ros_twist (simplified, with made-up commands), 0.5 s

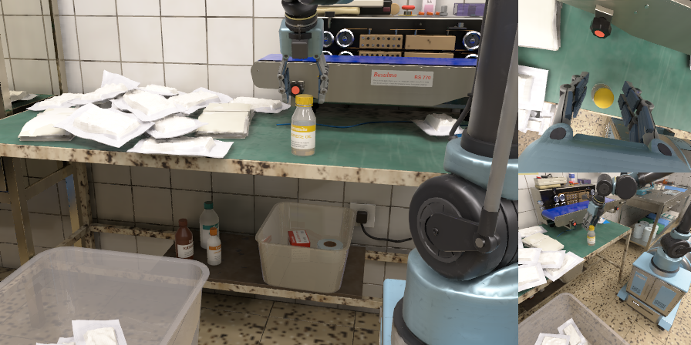R 556 -468 620, 0 -40 -92, -100 -4 2, 65. Camera 397 677 828, 21 -92 -33, -98 -22 0

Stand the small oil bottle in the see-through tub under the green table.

twist: {linear: {x: -0.003, y: 0.022, z: 0.003}, angular: {x: -0.99, y: -0.04, z: 0.00}}
gripper: {position: 0.065}
